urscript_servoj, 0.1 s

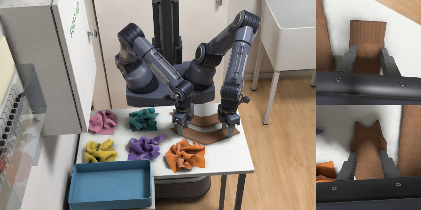R joints -31 47 4 89 -23 58 -7, 446 41 899, 0 0 -100, -83 56 0, 42. L joints 10 30 14 99 -33 58 -48, 474 233 901, 0 0 -100, 94 34 0, 42. Torso joints 476. Base. Camera 1709 -53 2169, -75 -1 -66, 3 100 -5
servoj([-0.5484, 0.8175, 0.0710, 1.5522, -0.4003, 1.0197, -0.1204]) # right
rq_move(158) # right
servoj([0.1700, 0.5233, 0.2442, 1.7200, -0.5682, 1.0061, -0.8453]) # left
rq_move(157) # left
set_torso([0.476])
set_base([0.000, 0.000, 0.0000])

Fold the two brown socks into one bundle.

servoj([-0.5481, 0.8250, 0.0695, 1.5547, -0.4024, 1.0085, -0.1177]) # right
servoj([0.1701, 0.5319, 0.2404, 1.7247, -0.5736, 0.9932, -0.8405]) # left
